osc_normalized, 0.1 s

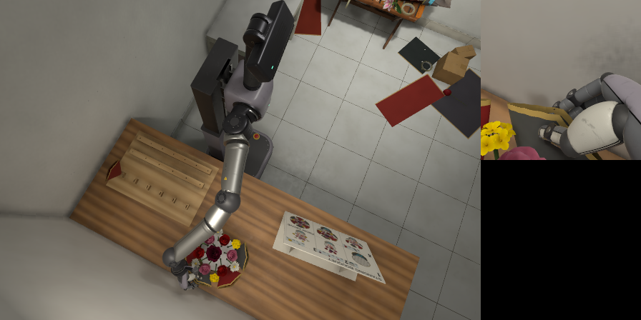R 184 -753 208, 60 20 -77, 2 -97 -24, 3, tips 14 29 104, 17 46 105, 3 43 104, -11 40 102. Base. Camera 231 -488 1427, -9 21 -97, 90 44 1

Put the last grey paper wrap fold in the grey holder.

[0.003, 0.003, -0.001, 0.000, 0.000, 0.000, 1.00, 0.001, -0.005, 0.006, 0.000, 0.000, 0.000, 0.004, -0.025, -0.012, 0.001, -0.006, -0.004, 0.000, 0.000, 0.000]
